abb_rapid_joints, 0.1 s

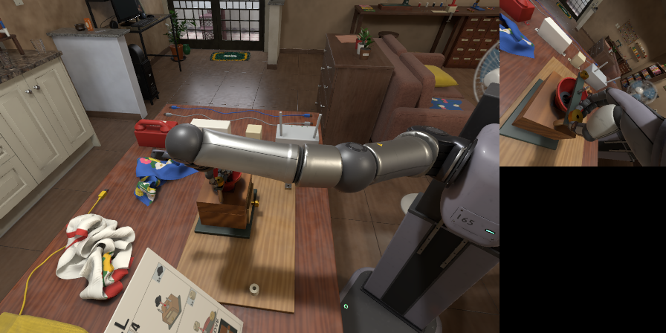R joints 105 9 -89 46 40 -107 99, 434 -490 1060, -1 1 -100, -95 -30 1, 17, tips 13 25 104, 19 55 105, 5 53 104, -8 36 47. Torso joints 752. Base. Camera 713 -105 1501, -54 -54 -65, -70 72 -1
MoveAbsJ [104.6,8.6,-88.5,45.6,40.1,-106.9,99.5], vmax, fine, tool0;
g_MoveTo 16.7;
Set_thumb [13.4,24.9,104.1];
Set_index [19.4,55.3,105.2];
Set_middle [4.8,53.3,104.2];
Set_ring [-8.3,35.8,47.1];
Set_torso [751.8];
Set_base [0.0,0.0,0.0];

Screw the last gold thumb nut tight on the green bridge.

MoveAbsJ [104.6,8.6,-88.4,45.8,39.9,-106.2,98.5], vmax, fine, tool0;
g_MoveTo 15.2;
Set_thumb [13.3,23.8,104.2];
Set_index [19.5,56.3,105.3];
Set_middle [4.8,54.2,104.2];
Set_ring [-8.2,35.8,47.1];
